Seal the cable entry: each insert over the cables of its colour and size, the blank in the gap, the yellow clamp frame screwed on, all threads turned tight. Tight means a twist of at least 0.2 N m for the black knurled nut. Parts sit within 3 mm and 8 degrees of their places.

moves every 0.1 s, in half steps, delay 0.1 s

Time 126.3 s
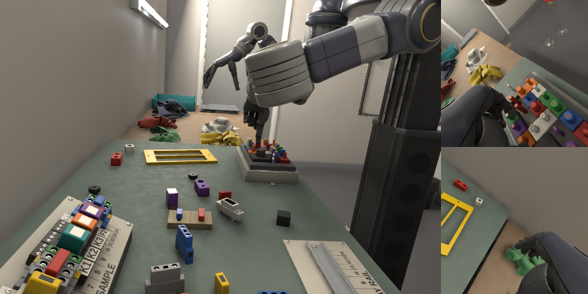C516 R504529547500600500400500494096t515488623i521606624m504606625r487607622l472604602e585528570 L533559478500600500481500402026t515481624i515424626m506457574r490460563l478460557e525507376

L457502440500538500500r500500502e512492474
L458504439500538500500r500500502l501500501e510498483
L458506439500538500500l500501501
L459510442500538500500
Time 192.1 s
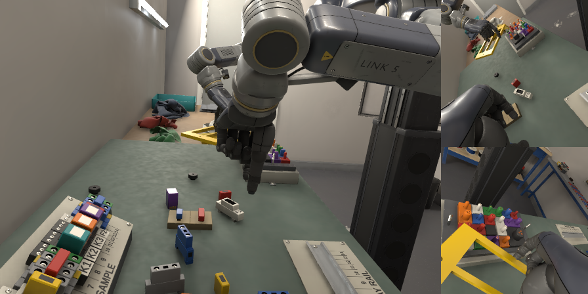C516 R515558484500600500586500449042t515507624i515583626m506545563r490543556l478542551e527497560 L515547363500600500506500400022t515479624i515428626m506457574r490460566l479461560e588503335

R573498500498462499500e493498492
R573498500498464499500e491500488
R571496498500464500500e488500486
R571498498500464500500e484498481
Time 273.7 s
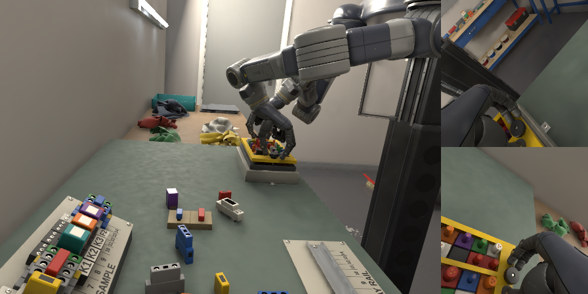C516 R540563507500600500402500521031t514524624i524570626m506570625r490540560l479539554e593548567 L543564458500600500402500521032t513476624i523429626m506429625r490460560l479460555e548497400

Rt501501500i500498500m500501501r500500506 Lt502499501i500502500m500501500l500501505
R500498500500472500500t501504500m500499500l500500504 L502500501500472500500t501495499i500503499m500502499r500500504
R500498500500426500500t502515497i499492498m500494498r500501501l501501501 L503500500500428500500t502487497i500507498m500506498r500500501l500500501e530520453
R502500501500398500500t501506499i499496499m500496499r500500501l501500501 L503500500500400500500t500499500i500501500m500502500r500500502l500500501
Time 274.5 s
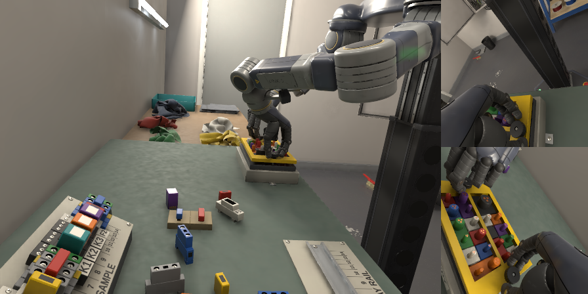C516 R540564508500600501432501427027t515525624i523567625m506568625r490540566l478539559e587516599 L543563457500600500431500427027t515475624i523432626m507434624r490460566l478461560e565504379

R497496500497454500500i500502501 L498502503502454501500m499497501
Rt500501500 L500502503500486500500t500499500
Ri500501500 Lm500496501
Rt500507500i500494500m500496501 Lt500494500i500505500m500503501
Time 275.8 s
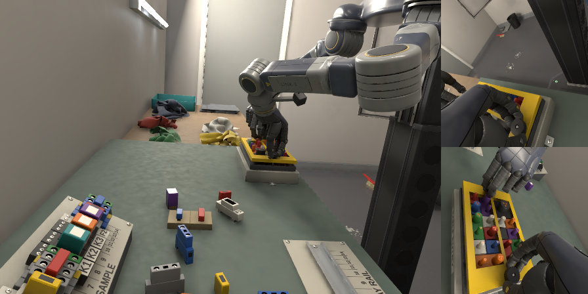C516 R540564507501600500431501428017t513531624i524561625m506565625r491540562l479540556e589519598 L542564458500600500430500428016t518469624i524436625m506439624r490460562l479461556e563504381

R499498502500606503500i497486495m499483493r500500497l500500498 L506500499500608500500t497475490i498514495m500508497r500499497l500500498
R496496502502610501500t510531487l500500498 L507498498500612500500t492477491m500505498l500500498e435476584
R496496502502608501500t514528489i498488496m500484494r499501497l500501498 L506498495498610499500t488478491m500502499r500499497l500499498
R503498500502576501500t516525491i498489496m500490496l500501498 L506498492498576499500t489479492m500499500
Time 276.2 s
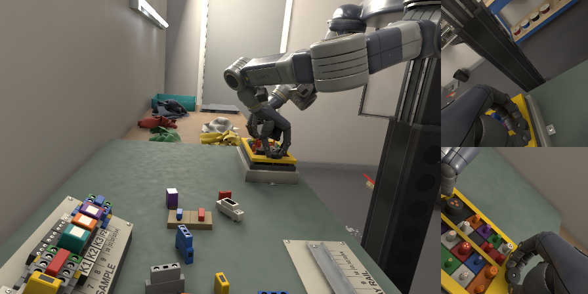C516 R539564508500600499400500498014t506532623i524561625m506561624r491540559l479540554e593544574 L542564459500600501400500498014t523468623i523434625m505444622r490459558l479461553e549499398

R505498496503532500500t517519494i498492497m500496498l500501498 L504498488497532500500t494481493m501496501r500499498l500499499
Rt516513497i498494498m500502501r500501498l500501498 Lt503481493i499520494m500501500l500499499
Rt513508498i498494498m500503501 Lt508487496i499517495m500505498r499499499
R502498491t510505499i498495499r500501499 L497498488t508489497i499514496m500505498
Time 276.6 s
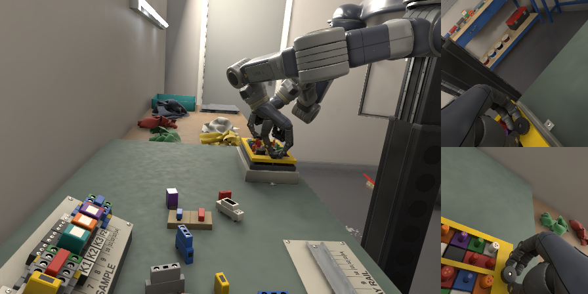C516 R540564509500600499403500522013t508534623i525564625m506560624r490541557l478541552e593547567 L543564459500600501402500521008t507462621i523436625m506443622r490458557l478460552e548499401

Rt503503499i499497499m500499499 Lt503495499i499505498m500499500r500499500
Rt496502499i500499500m500498499r500499501l500499501 Lt500500499i499499500m500495502r501500500
Rt496500499i501501499m500500499r500499501 Lt500501500i499497500m500494502
Rt498499500i501503500m500502500 Lt501502500i500497500m500494501r500501500
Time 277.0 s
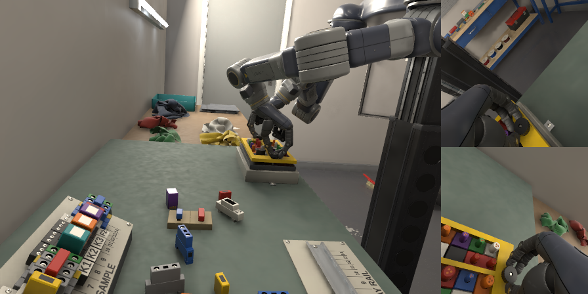C516 R540563508500600500402500522018t509530624i524565626m506562624r490541557l478541551e593547567 L543564459500600501402500521009t506463621i523434625m506444622r490458556l478459551e548498401

Rt499498500i500504500m500503500 Lt501503500i500496499m500494500
Rt503494500i500505500m500507500r500499502l501499502 Lt505509502i501495500m501490502r499500503l500500503
Rt506493500i499503500m500508501r500501505l501498503 Lt509511502i501496500m501490502r500501504l500501503
Rt506495501m501507501r500500505l501499505 Lt511511503i501500501m501490503l501503504
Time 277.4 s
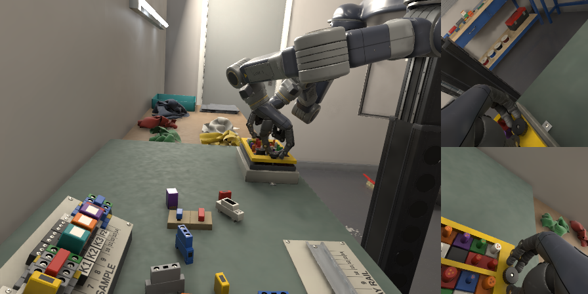C516 R540563508500600500402500522026t509527624i525569625m506567624r490540558l478540553e593547567 L543564458500600500402500521023t508470622i523429625m506435624r490459558l478459553e548498400

Rt504499501m500502501 Lt506506501i501502500m500497501r500501506l501501505
R503500502500496500500t503502501i500498500m500499501r500499505l500500505 L503498500500498500500t502500501m500501501r500500506l501501505
R502500501500462500500t502508499i499496500m500497500l500500503 L503498500500464500500t500492499i500503499m500503499e511504478
R500500500500420500500t501502500i500499500m500499500 L502500501500420500500t499498500i500502500m500502500r500500502l500500502
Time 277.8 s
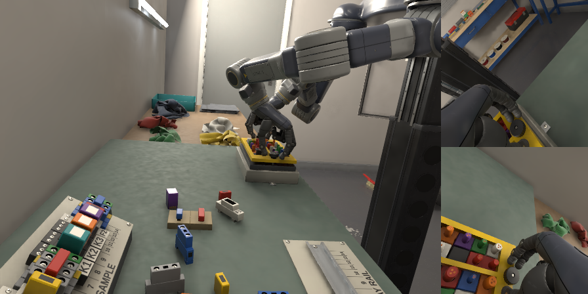C516 R540563507500600500401500517030t515524625i524569625m506571625r490540564l479539558e592545572 L543564458500600500402500518032t516477624i524431625m506430625r490460565l479461559e549498398

R503500500500398500500m500498500 L502500501500396500500t500490498i499506499m500505498r499500500l500499500e552520424
R506500499500392500500t500498500i500501500 L503498500502392501500t499502500i500500501m500501500r500500501
R507498500498394499500 L504498498500398500500i500499500e572522424
R504498501498402499500 L503498500500404500500t500504501
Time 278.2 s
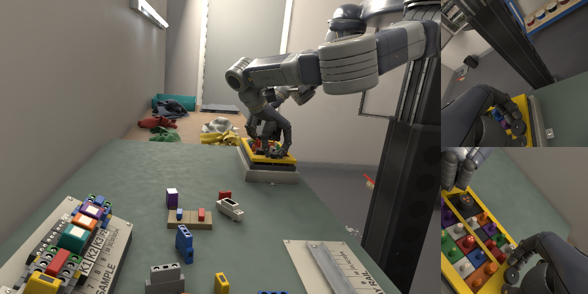C516 R540564508500600501411501453027t515526624i524568625m506569625r490540566l479539559e591528591 L543564458500600500412500453023t515471623i523434625m506434624r490460566l479461559e558502386

R501498498497426500500 L500500503502424501500i500499500l500501501e559514452
R497498500497464500500 L499502502502462501500m499496502
R497498500497490500500
Lt500499500m499496502
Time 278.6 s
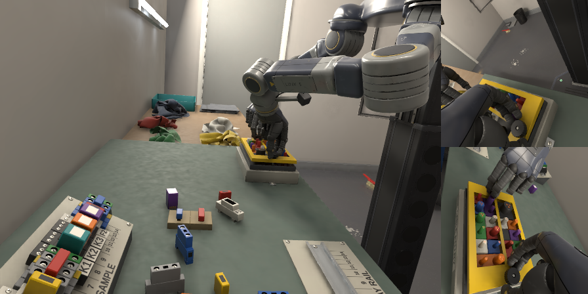C516 R540563508500600501448500415028t515525624i523568625m506568625r490540566l479539559e583507602 L543563457500600500448500415028t515475624i524432625m506434624r490460567l479461560e570505375

Rt500505500i500496500m500495500 Lt500494500i500505500m500503501
hold
Ri500495500m500495500 Lt500495500i500506500m501504501
Rt500507498i500497499m500496498 Lt501492498i499504499m500502499r500500499l500500499
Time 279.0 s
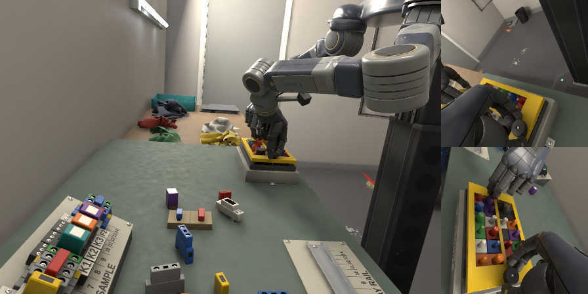C516 R540563508500600500448500415022t515528624i523565625m506565626r490540566l479539559e584507602 L543563458500600500448500415021t514472625i524435626m506437625r490460567l479461560e570505375

Rt503531488i498486495m499486493r500501498l500500498 Lt504471489i498513495m499511494r500500497l501499498
Rt507548472i497476489m499477486r500500497l501500497 Lt506456477i497521491m499518489l501500497
R503498500500516500500t508551467i496475488m499475485 L504500501500518500500t506460479m499517491r500500497l501499497
R503498500500552500500t509550468i495476489m500474486r500500497l501501497 L504500501500552500500t506460480i497521492m500518492r500500497
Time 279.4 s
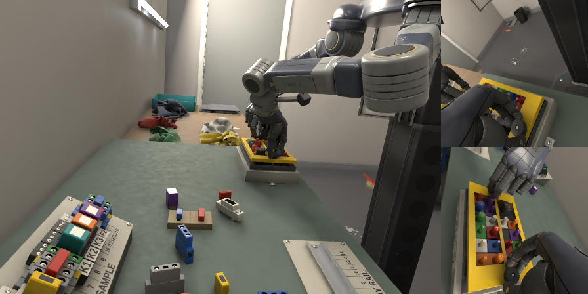C516 R540564508500600501444500417013t514532623i529559624m504561623r490540563l479539557e585509602 L542564458500600500444500417016t515469624i525437625m506439624r490460564l479461557e569505376

R504498495500582500500t508546472i491479491m501477489r500500497 L504498501500582500500t505461481m499517493l500500497e432482557
R501498496502598501500t510542477i492481492m501479491l500500498 L504498501500600500500t502464483i496519493m500515494r500500497l500500498
R497498500502608501500t514537482i496484494m501480491r500500497l500500498 L507500498498608499500t497469486i496516494m499510495l500500498e426474582
R494496505502614501500t516530487i498491496m503483492l500500498 L506500499498612499500t492477491i496512496m501504498r500500497l500499498
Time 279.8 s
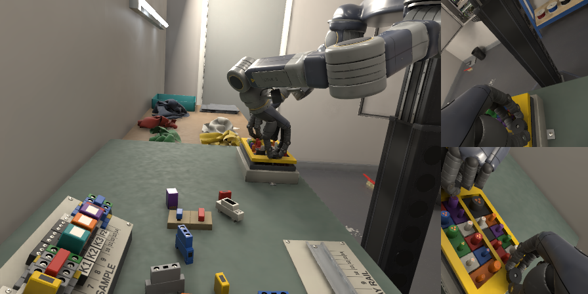C516 R541564507501600499405501470012t505533622i524557624m499564625r490540560l479540554e591533587 L542564458499600501404500471013t525468624i525436625m505443623r491460560l479460554e554501390

R494496508503608502500t517522492i498496498m507486494r500501497l500501498 L505500496498606499500t487485494i498510497m501499500l500499498e448474576
R500498507502570501500t519515496i498497499m504491496r500501497l500501498 L506498492498568499500t486489496i499509498m502495502r499499497l500499498
Rt516510498i497496498m501495498l500501498 Lt490491497i500509498m502491503l500499498
Rt513507499i498495499m500499500r499501498 Lt499493498i499514496m501495502
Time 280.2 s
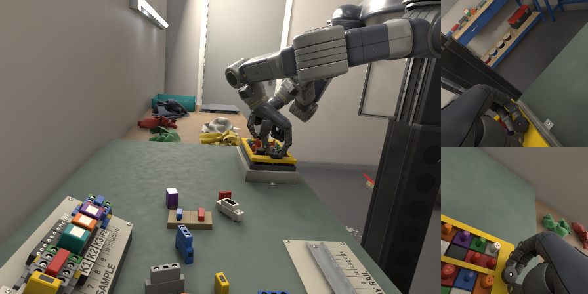C516 R540564509500600500402500521014t510533623i524564625m506559623r491541557l479541552e591546569 L543564459500600500402500521014t510466623i524434626m506441624r490459557l479459552e547498401

R503498490t510506499m500501501l500501499 Lt504488497i498514496m500502499r500499499l500499499
Rt508506499 Lt505490497i499510497m499505497
Rt500504499i500497499m500499499r501500500 Lt502496499i499502499m500502499
Rt497501499i500500499m500499499l500499501 Lt501500499i500498500m500498500r500501501l500501501
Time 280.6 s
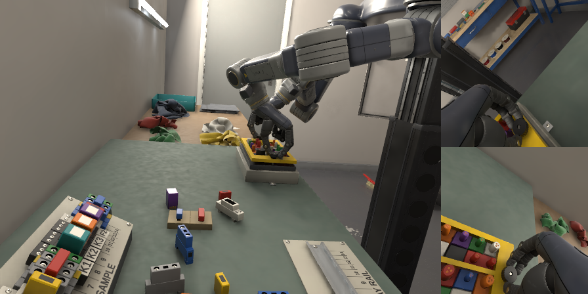C516 R540563509500600500402500521017t513530624i524565626m506561624r490541556l478542551e591546569 L543564459500600500402500521015t508467623i524435626m506440624r490458557l478458551e548498401

Rt497500499i500502499m500501499 Lt501501500i500497500m501496501
Rt498498500i500503500m500502500 Lt501503500i500496500m500496500
Rt499497500i500504501m500504500 Lt501504500i500495500m500495500
Rt503494500i500504500m500507500r499499502l501499503 Lt504507501i500497500m500493500r500500502l501501502
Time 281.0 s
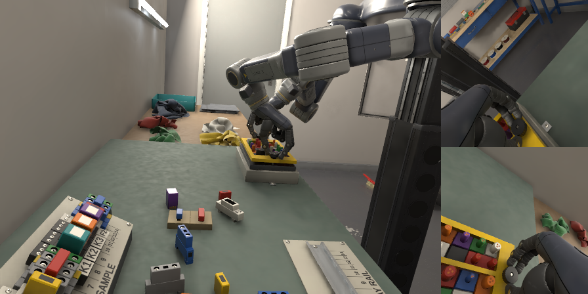C516 R540563508500600500402500521021t510529623i524567625m506563624r491541556l478541552e591546568 L543564458500600500402500521021t508470623i524432625m506436624r490459558l478459552e548498400

Rt504495501i500502500m501508501r499499506 Lt505506501m500494501r500499505l501502503
Rt504497501r499499505 Lt505504501m500497501l501501505
Rm501502501l500499505 Lr500500503
R502494501t502496500i500504500m500504500r500501504 L502494501t502505501i500497500m500496500r500500502l500501503
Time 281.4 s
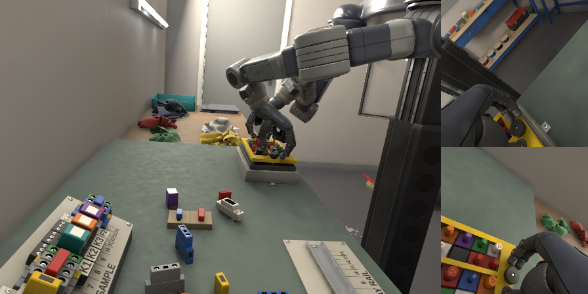C516 R540563507500600500402500521032t514523624i524570625m507571625r490540561l479539555e591546568 L543564458500600500402500521032t514476624i524429626m506430625r490459562l479461557e548498400

R502470501t501494500i500506500m500505500r500500504 L503470500t501507501i500494500m500494500r500500502l500500502e493464500
R502444504500498500500t501497500i500503500m500502500r500501503l501500502 L504442495500498500500t501504500i500497500m500496500r500500502l500500502e492444494
R505430524500486500500t500490500i500509500m500509500r500500502 L506430475500486500500t500510500i500490500m500491500r500500502e509446464
R505428546500474500500t500490500i500510500m500509500e498488526 L512428454500474500500t500509500i500491500m500491500e526438439
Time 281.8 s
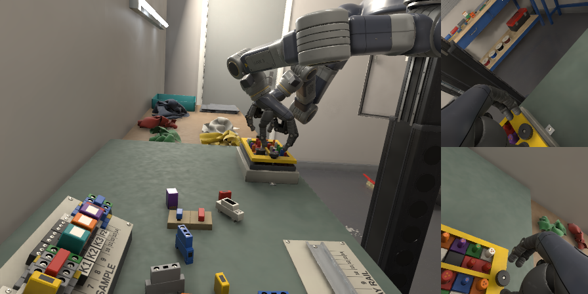C516 R540555508500600499402501519040t515519624i524575625m507575625r490541565l479539559e589547565 L543555457500600500402500519042t515481624i524425626m506425625r490459564l478461559e547491400

R506430559500466500500i500509500e512482544 L516430442500466500500r500501501e541438428
R506436562500464500500e516478549 L517436440500464500500r500501501e550454427
R505448554502470501500 L514446448500470500500
R504460541500478500500 L511460458498478499500
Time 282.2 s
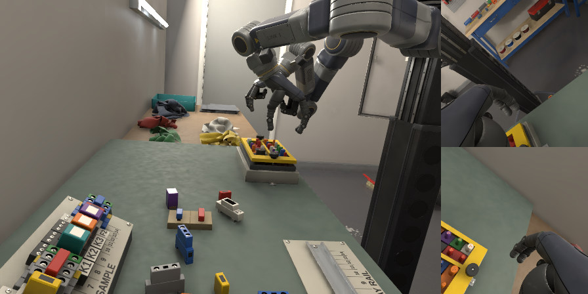C516 R541541521500600500400500495059t515510624i524584625m507584625r490540566l479539559e591544573 L546541445499600500400499495059t515490625i524416626m507416625r490460566l478461559e555479385

R503478522500488500500 L507478478498488499500
L502494494500496500500
hold
L502500501
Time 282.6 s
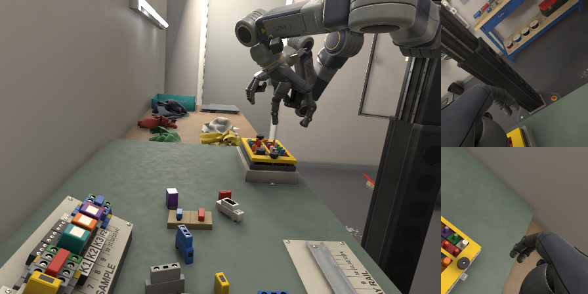C516 R541537525500600500401500487060t515509624i524584625m507584625r490540566l479539559e592542577 L546537440500600500401500487059t515490625i524416626m507416625r490460566l478461559e560477378

hold
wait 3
R503498500500498500500
hold
R503500500500500500500
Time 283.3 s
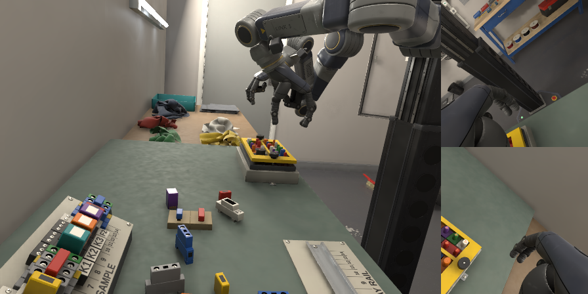C516 R541537525500600500401500487060t515509624i524584625m507584625r490540566l479539559e592542577 L546537441500600500401500487059t515490625i524416626m507416625r490460566l478461559e560477379

hold
hold
hold
hold
